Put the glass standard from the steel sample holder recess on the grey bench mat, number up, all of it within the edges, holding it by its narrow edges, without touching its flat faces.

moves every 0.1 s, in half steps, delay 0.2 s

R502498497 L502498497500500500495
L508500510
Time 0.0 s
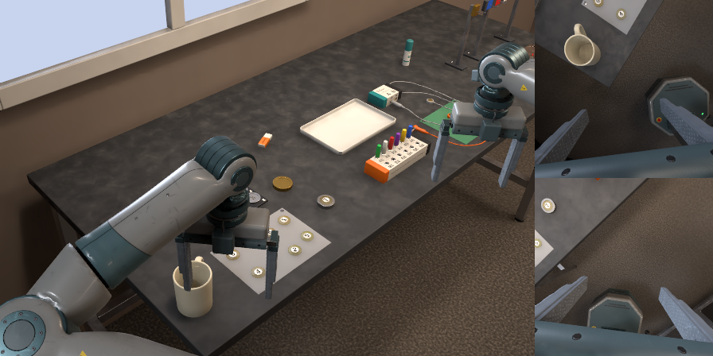C539 R609688486500600500599500489128e665633422 L487694415500600500599500490128e431651356

L516506530503500499487
L530512560e518462548
L544518586506500499490e527456568
L554522607507500500500e539452590
L561526622508500498489e547446599
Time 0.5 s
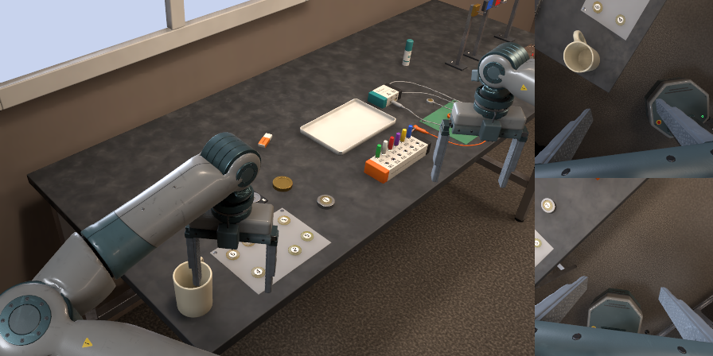C539 R609688486500600500599500489128e664633422 L490696422500600501599500490104e434646361

L565528627510500499500
L565528630510500499490
L565528630510500499500
L565528630510500499490e571462602
L564528631511500498500e575470600
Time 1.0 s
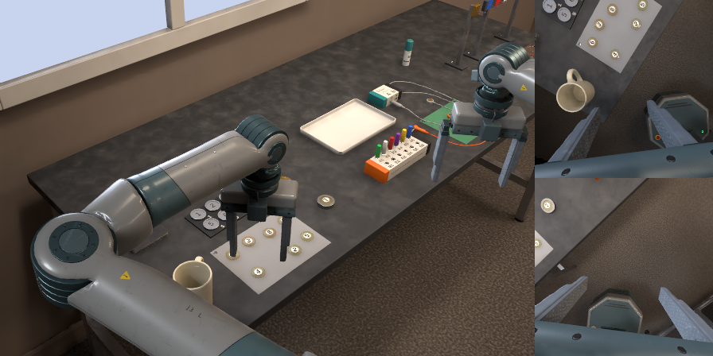C539 R609688486500600500599500489128e665633422 L503702449500600505599500490073e444636381

L564528631511500498490e578480600
L563528630511500498500e582486597
L563528630510500499489
L563526630510500499500
L564526631510500499488
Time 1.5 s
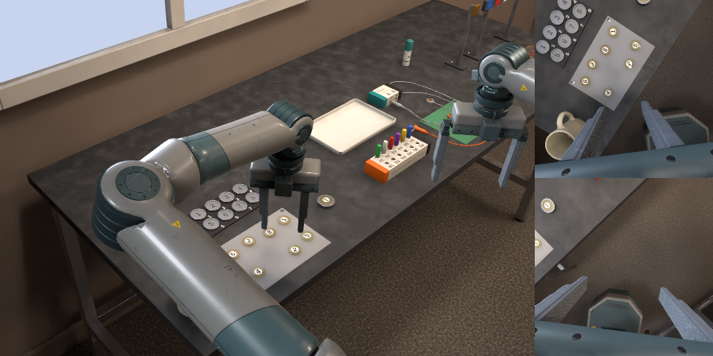C539 R609688486500600500599500489128e665633422 L514708473501600510599500490052e460631401

L565528630510500499500e598518591
L564532628510500499500e603524587
L562534627510500499500e607532585
L562538627511500498500e609542582
L560544626513500499500e613552579
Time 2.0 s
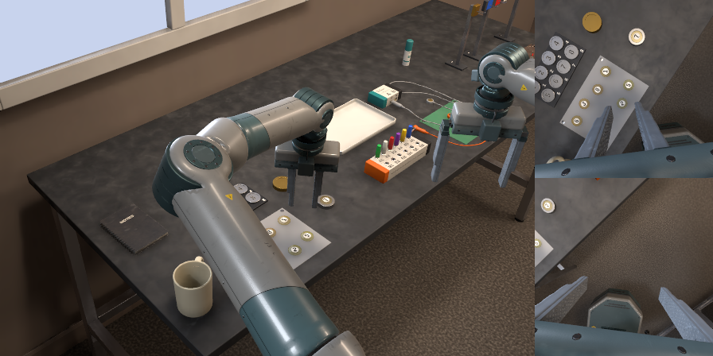C539 R609688486500600500599500489128e665633422 L528715501502599515599500489040e479634418

L558552622e619562574
L556562619512500501500e624574570
L555570613512500501500
L547576599
L540574581510500499500
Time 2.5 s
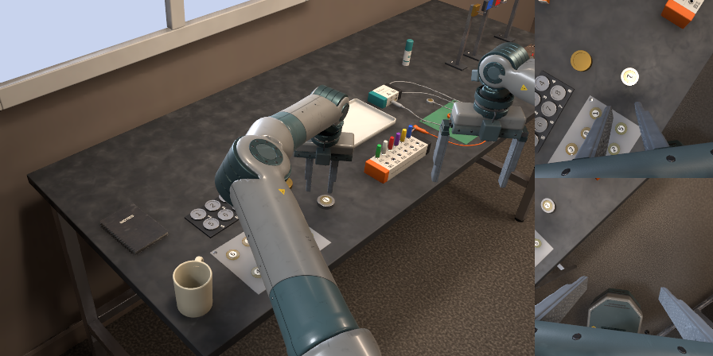C539 R609688486500600500599500489128e665633422 L538726523502598519599500489040e502646433

L528564559
L520548539
L512528522
hold
hold
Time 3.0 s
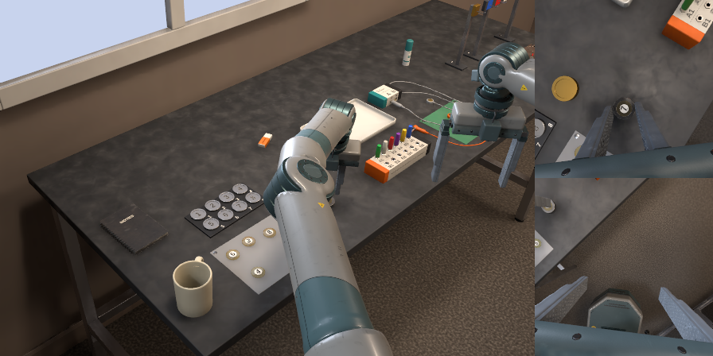C539 R609688486500600500599500489128e665633422 L544738536503597523599499489040e518660439

hold
hold
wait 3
L502494494502500501500
L501494491
hold
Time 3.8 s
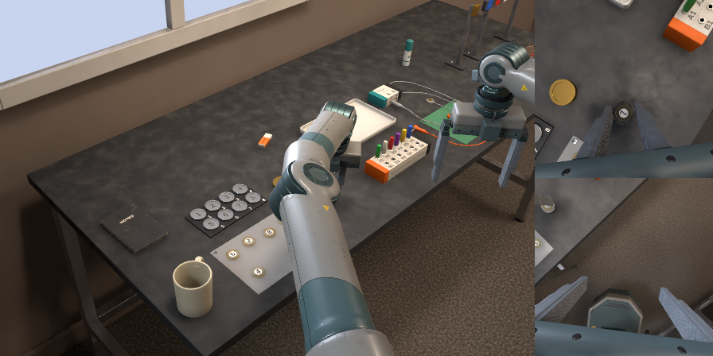C539 R609688486500600500599500489128e665633422 L544739536503597524599500489040e519660439

hold
L502496494
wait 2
L498506499
L496516502
L496526502
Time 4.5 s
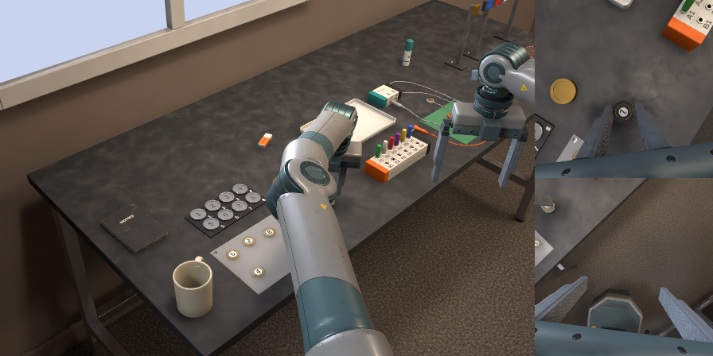C539 R609688486500600500599500489128e664633422 L544739536502597524599500489040e518660438

L500528500
L501524498
L502518497501498498500
hold
L501502496
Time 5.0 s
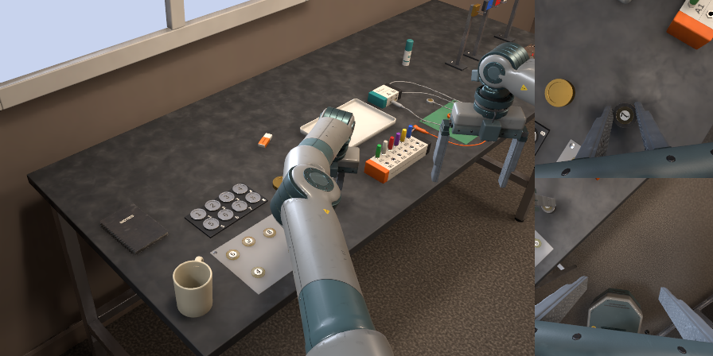C539 R609688486500600500599500489128e664633422 L544744537503597524599500490040e520664439

hold
hold
L502500494500500500496
hold
L502500494500500500496
L502500494500500500496
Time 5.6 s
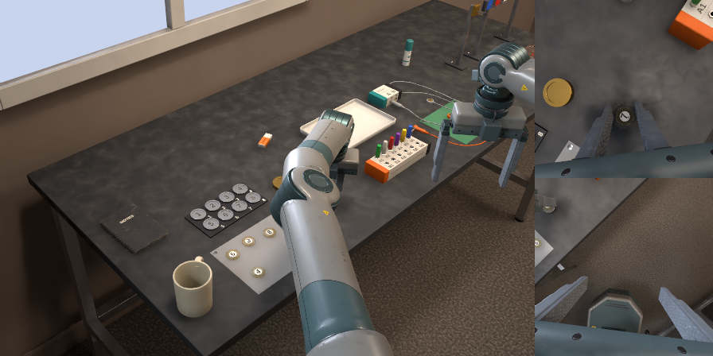C539 R609688486500600500599500489128e664633422 L544744537503597524600500490036e519664439

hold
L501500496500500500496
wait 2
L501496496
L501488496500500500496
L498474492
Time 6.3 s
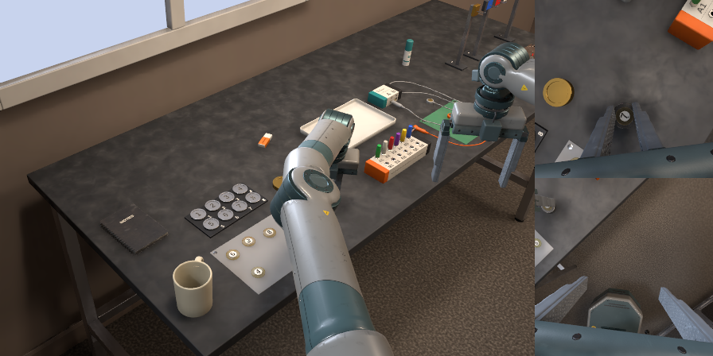C539 R609688486500600500599500489128e664633422 L544744537503597524600500490031e520664439

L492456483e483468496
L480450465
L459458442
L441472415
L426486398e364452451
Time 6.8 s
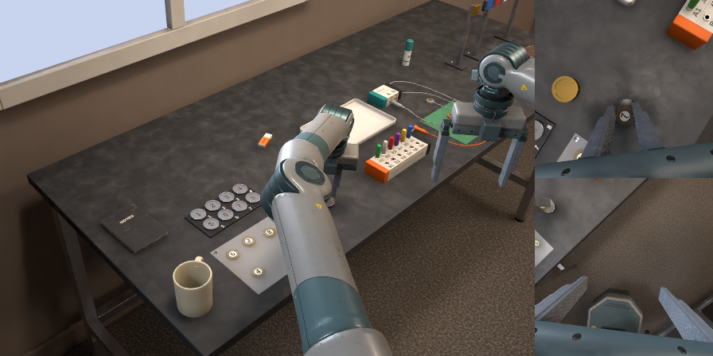C539 R609688486500600500599500490128e665633422 L541738533502597525600500490032e511657437

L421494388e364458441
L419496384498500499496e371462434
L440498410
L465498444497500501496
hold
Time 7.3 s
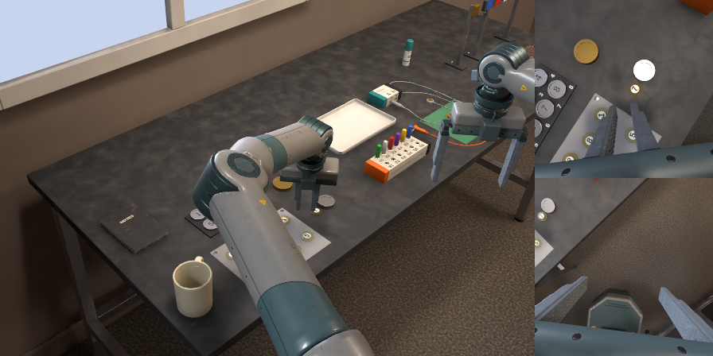C539 R609688486500600500599500489128e665633422 L526737514503597525600500490024e484647425

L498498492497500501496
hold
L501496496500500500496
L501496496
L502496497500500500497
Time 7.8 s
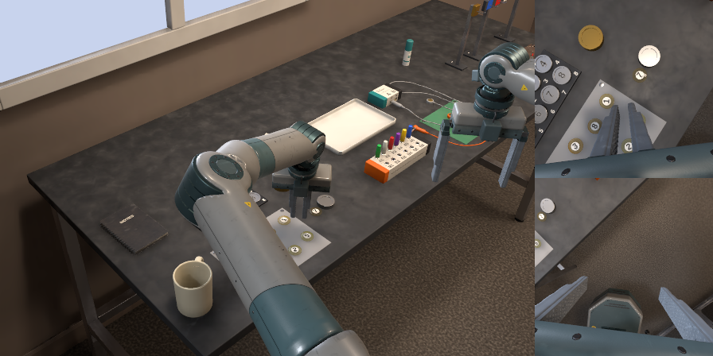C539 R609688486500600500599500489128e665633422 L524737511502597524600500490013e481646423

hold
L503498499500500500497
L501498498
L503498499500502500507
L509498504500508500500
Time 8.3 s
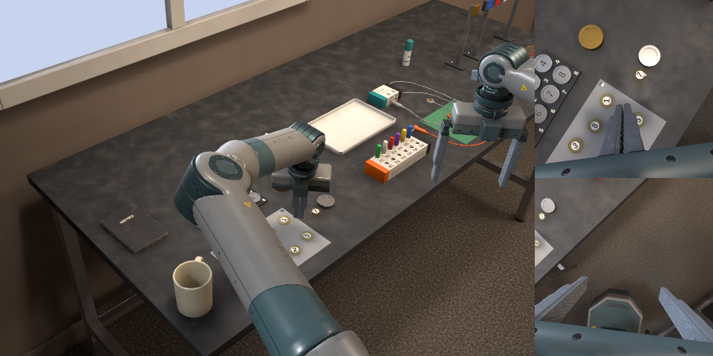C539 R609688486500600500599500489128e665633422 L524737511503597524600500490002e481646423

L517500514497516501512
L527502525494526501500
L532506535493532503513
L536508540493538503500
L538510544493542503507
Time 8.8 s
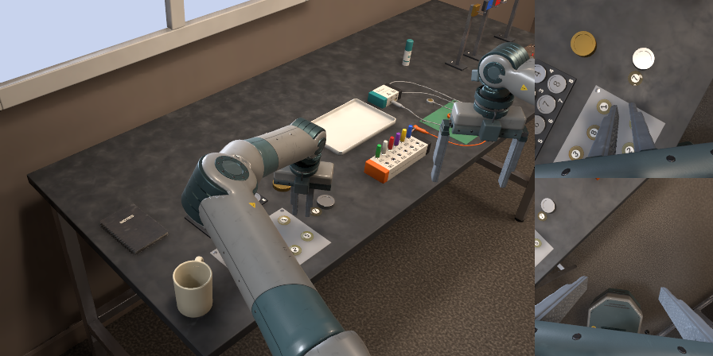C539 R609688486500600500599500489128e665633422 L527737515505598521598500479033e486649427

L538510544493544503500
L539512543493544503500
L535512538495540504500
L531514530495534504500
L523512520498524503500
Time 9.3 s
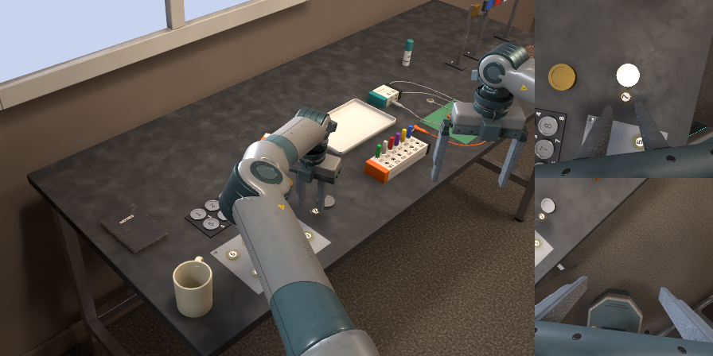C539 R609688486500600500599500489128e665633422 L534740524508599514587499451040e501658434

L515510510498516503500
hold
hold
hold
L502498497
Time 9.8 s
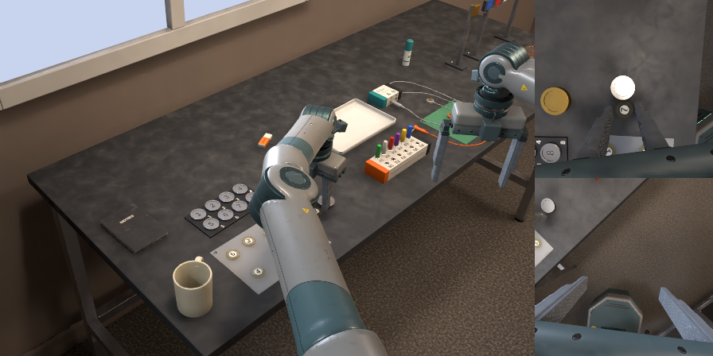C539 R609688486500600500599500489128e665633422 L537742527508599511581500441040e510662437

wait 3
L502498497
L501506496
L501516496
L501522496501502498500
L501524496
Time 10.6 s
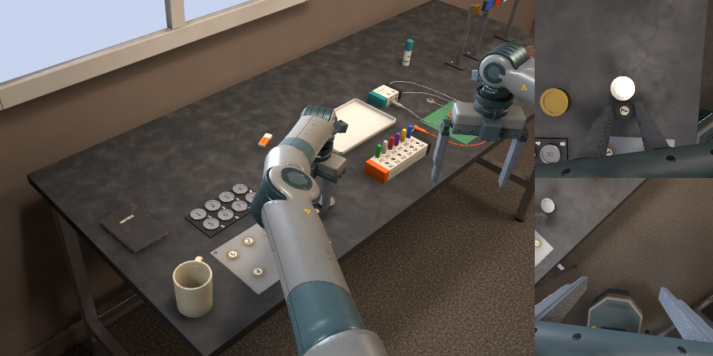C539 R609688486500600500599500489128e665633422 L537743527508599511581500441040e511663437

L501520496
L502514497
L502508497
hold
hold
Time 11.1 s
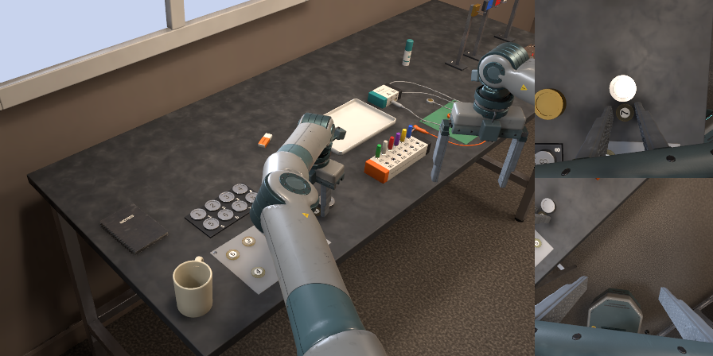C539 R609688486500600500599500489128e665633422 L537748527509599511581499441039e511666437

hold
L503500495500500500496
hold
hold
L503498495500500500496
hold
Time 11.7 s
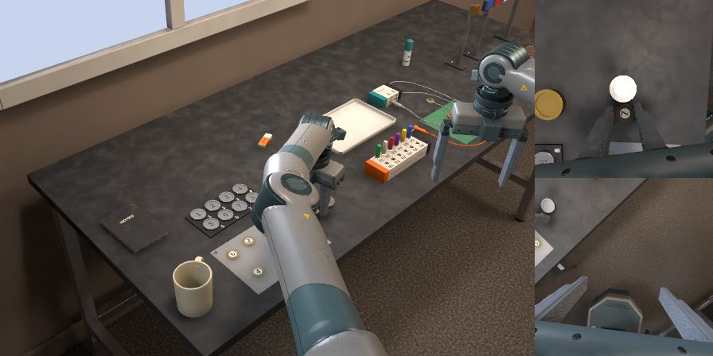C539 R609688486500600500599500489128e665633422 L537748527509599511581500441032e511666437

L503498495500500500496
hold
L502498494500500500496
hold
L501490496
Re491506503 L501482496e512492503
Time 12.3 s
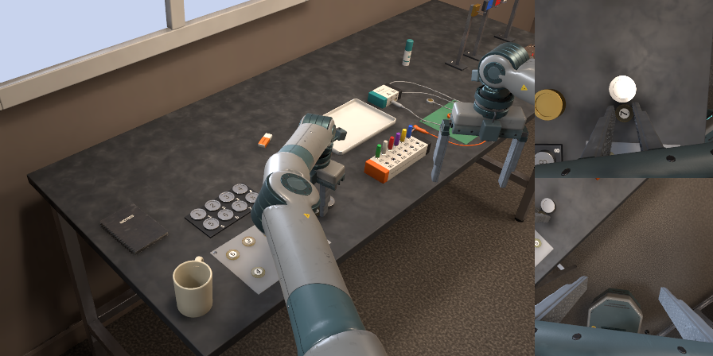C539 R609688486500600500599500489128e665633422 L537748527508599511581500441031e511666437

L498462492
L492448483
L475446462
L455456437
L436472412e377452450
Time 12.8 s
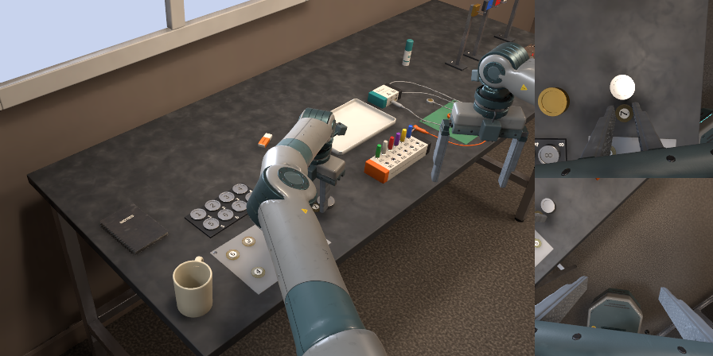C539 R609688486500600500599500489128e665633422 L536742525508599512581500441031e507660436

L427486397
L421492388
L420496385
L421498388
L426500394e400492427
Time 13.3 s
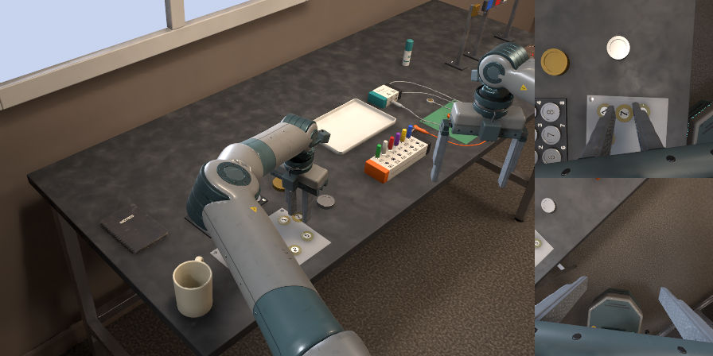C539 R609688486500600500599500489128e665633422 L522738507508599512581501441031e480651423

R502498497 L435506406e419494434
L447512424
L465520448
L481524471
L493520486
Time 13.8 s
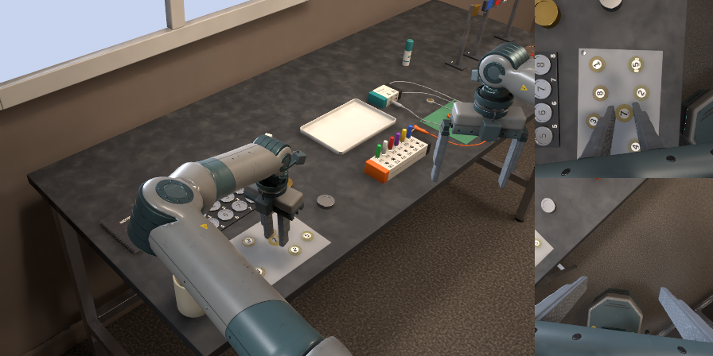C539 R609688486500600500599500489128e665633422 L509740490509599512581500441031e463650410

hold
hold
hold
hold
hold
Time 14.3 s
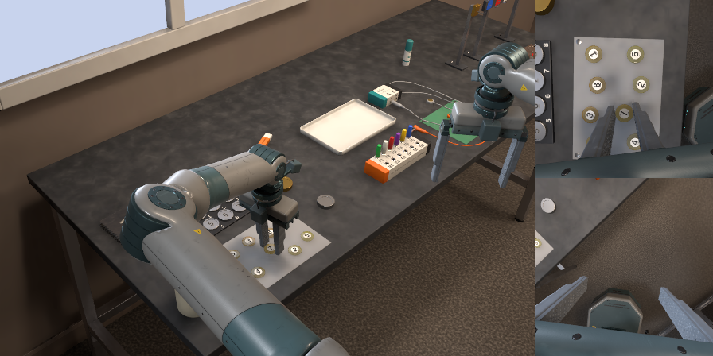C539 R609688486500600500599500489128e665633422 L508743488509599511581500441031e462651409

hold
L503498499
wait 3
L501504498
L501510498
L501516498
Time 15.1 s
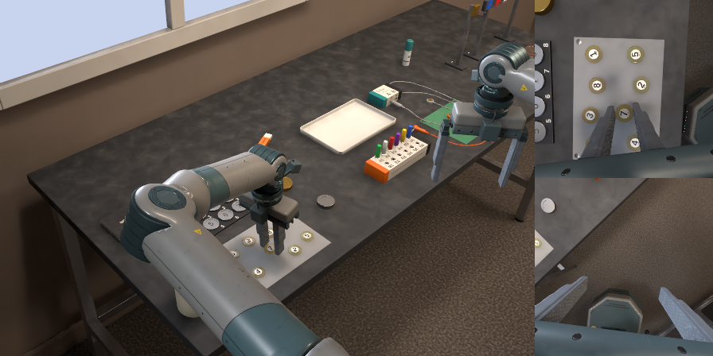C539 R609688486500600500599500489128e665633422 L508743489509599511581500441031e462651410

L501518498
L501516498
L501512498
hold
hold
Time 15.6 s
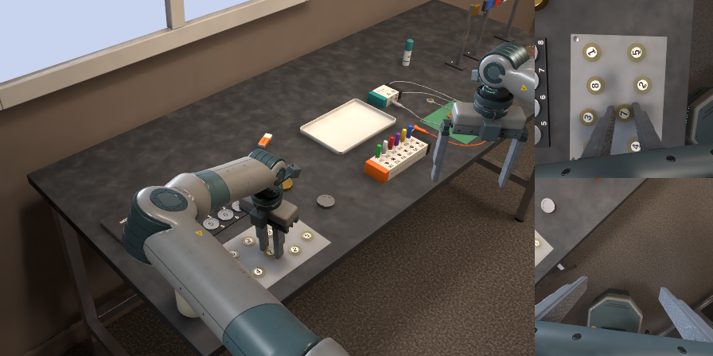C539 R609688486500600500599500489128e665633422 L508747489509599511581500441031e462653410

hold
L502500497500500500513
hold
hold
L501500498
L501492498
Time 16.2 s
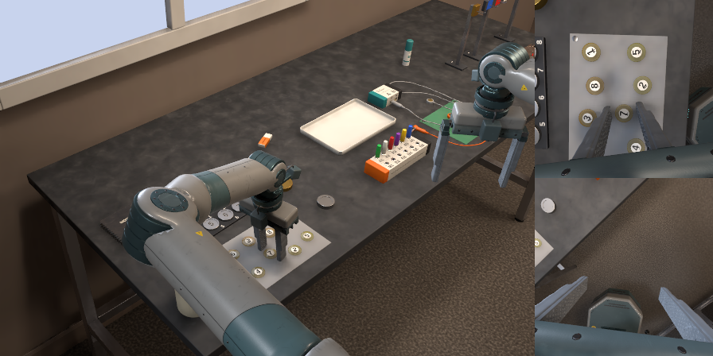C539 R609688486500600500599500489128e665633422 L508747489508599511581500441044e462653410

L501480498
L501460498500500500516
L502436497e501474496
L502416497e502462494
L502400497
L502398497
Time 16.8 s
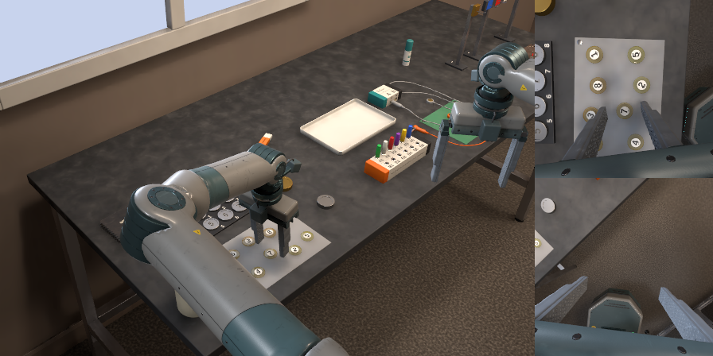C539 R609688486500600500599500489128e665633422 L508740489509599511581500441060e461650409

L501406498
L501428498
L502456497
hold
hold
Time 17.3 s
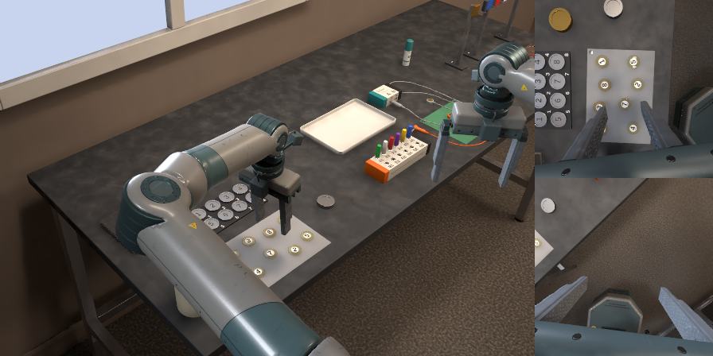C539 R609688486500600500599500489128e665633422 L508723489509599511581500441060e461644407

hold
hold
hold
hold
hold
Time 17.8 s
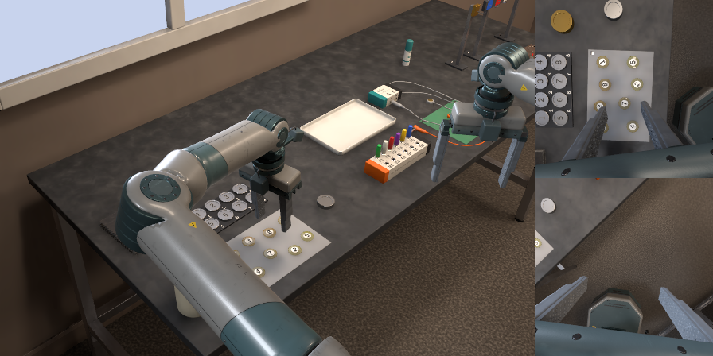C539 R609688486500600500599500489128e665633422 L508723489509599511581500441060e461643407

hold
hold
hold
hold
hold
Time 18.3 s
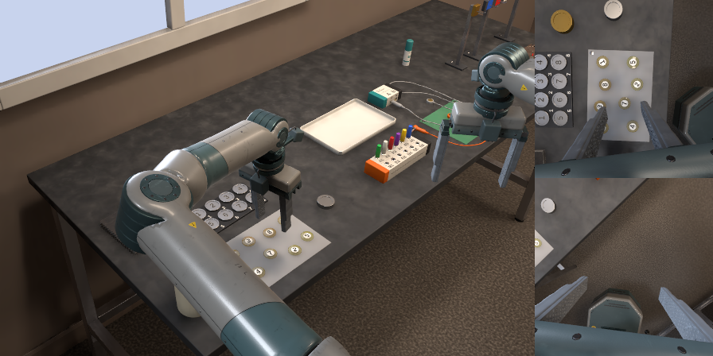C539 R609688486500600500599500489128e665633422 L508723489509599511581500441060e461643407

done
